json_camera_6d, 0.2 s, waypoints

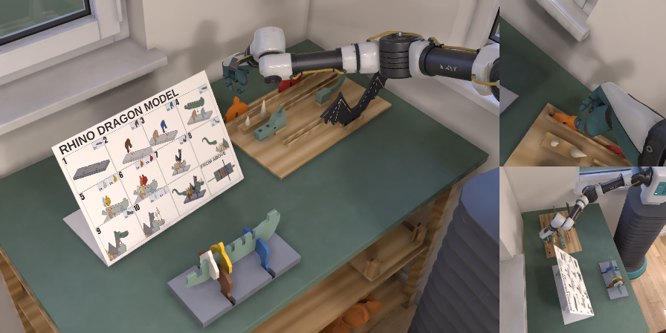R -41 -211 1708, -4 72 70, -69 -53 50, 7, tips 15 31 124, 15 63 126, 7 44 74, -9 40 66, -21 39 59. Base. Camera 1152, 3 -72 -70
{"arm": {"position": [-0.041, -0.211, 1.708], "rotation": [-0.727, 0.460, -0.510, -0.686, -0.526, 0.503], "gripper": 0.007, "thumb": [0.015, 0.031, 0.124], "index": [0.015, 0.063, 0.126], "middle": [0.007, 0.044, 0.074], "ring": [-0.009, 0.040, 0.066], "little": [-0.021, 0.039, 0.059]}, "base": [0.000, 0.000, 0.000]}

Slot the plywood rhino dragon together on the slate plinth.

{"arm": {"position": [-0.039, -0.207, 1.712], "rotation": [-0.725, 0.459, -0.513, -0.687, -0.528, 0.499], "gripper": 0.006, "thumb": [0.015, 0.031, 0.124], "index": [0.016, 0.063, 0.125], "middle": [0.006, 0.044, 0.074], "ring": [-0.010, 0.040, 0.066], "little": [-0.021, 0.039, 0.059]}, "base": [0.000, 0.000, 0.001]}
